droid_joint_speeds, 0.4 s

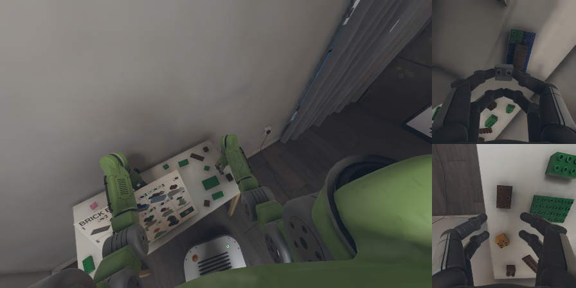R joints 1 0 34 54 147 106 39, 506 -206 67, 0 1 -100, -27 96 1, 57, tips 19 -36 147, 18 36 147, -18 36 147, -18 -36 147. L joints 11 1 32 66 138 122 -10, 503 275 120, 0 0 -100, 74 67 -1, 25, tips 18 19 146, 18 -21 146, -18 -5 141, -18 5 141. Torso joints 830. Base. Camera 103 -22 907, 57 -17 -81, -29 -96 0

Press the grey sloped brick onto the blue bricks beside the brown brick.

[0.03, -0.31, 0.15, 0.25, -0.09, 0.14, 0.03, 0.55, 0.000, 0.000, 0.000, 0.000, 0.000, 0.000, 0.000, 0.000, 0.000, 0.000, 0.000, 0.000, -0.01, 0.48, -0.30, -0.42, 0.17, -0.32, 0.06, 0.92, 0.000, 0.000, 0.000, 0.000, 0.000, 0.000, 0.000, 0.000, 0.000, 0.000, 0.000, 0.000, 0.000, 0.002, 0.001, 0.001]
